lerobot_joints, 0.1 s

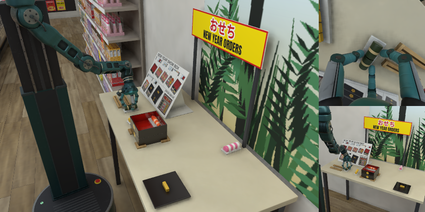R joints -102 33 44 -37 -92 -68, 52 447 27, 0 0 -100, -99 11 0, 46, tips 0 -31 152, 27 16 152, -27 16 152. Torso joints 830. Base. Camera 1354 -69 810, -76 42 -49, 49 87 -2
{"j1.pos": -102.2, "j2.pos": 33.4, "j3.pos": 44.2, "j4.pos": -37.5, "j5.pos": -91.9, "j6.pos": -68.1, "grip.pos": 31, "thumb_x.pos": 0.0, "thumb_y.pos": -30.9, "thumb_z.pos": 152.5, "index_x.pos": 27.3, "index_y.pos": 15.7, "index_z.pos": 152.4, "middle_x.pos": -27.2, "middle_y.pos": 15.7, "middle_z.pos": 152.2, "t1.pos": 830.2, "forward.pos": 0.0, "left.pos": 0.0, "turn_left.pos": 0.0}

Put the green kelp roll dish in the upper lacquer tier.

{"j1.pos": -102.2, "j2.pos": 33.4, "j3.pos": 44.3, "j4.pos": -37.5, "j5.pos": -91.9, "j6.pos": -68.2, "grip.pos": 24, "thumb_x.pos": 0.0, "thumb_y.pos": -26.2, "thumb_z.pos": 152.5, "index_x.pos": 22.0, "index_y.pos": 13.0, "index_z.pos": 152.4, "middle_x.pos": -21.9, "middle_y.pos": 13.0, "middle_z.pos": 152.2, "t1.pos": 830.2, "forward.pos": 0.0, "left.pos": 0.0, "turn_left.pos": 0.0}
